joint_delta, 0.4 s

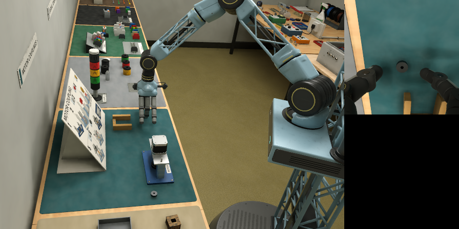R joints 33 55 30 94 -38 42 -99, 761 -149 49, 0 0 -100, -42 91 0, 66, tips 0 -46 175, 30 125 157, 0 43 178, -30 122 160. Torso joints 536. Camera 350 1156 930, 17 -82 -55, -96 -27 10

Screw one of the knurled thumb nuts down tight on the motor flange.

R497504496500497495503476t500514501i500500500m500486500r500503498
